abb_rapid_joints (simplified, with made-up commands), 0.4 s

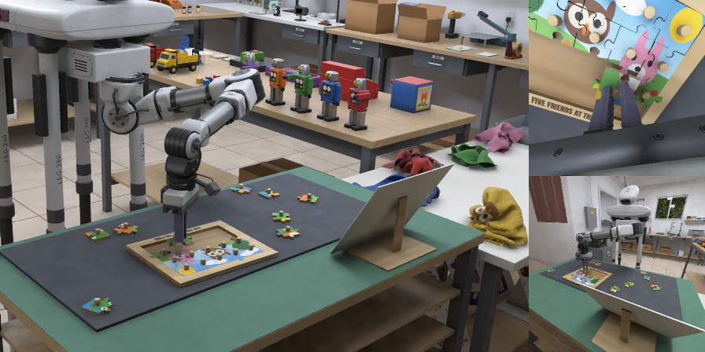R joints -31 107 95 111 75 79 -103, 658 -197 61, 0 0 -100, 41 -91 0, 10. Torso joints 619. Base. Camera 1732 -1289 750, -57 75 -33, 78 62 5
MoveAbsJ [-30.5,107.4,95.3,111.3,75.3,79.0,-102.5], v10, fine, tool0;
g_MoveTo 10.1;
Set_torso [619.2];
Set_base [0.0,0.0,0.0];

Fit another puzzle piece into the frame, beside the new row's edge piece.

MoveAbsJ [-30.3,106.6,96.5,111.6,76.6,78.0,-102.8], v40, fine, tool0;
g_MoveTo 0.1;
Set_base [0.1,0.0,0.0];
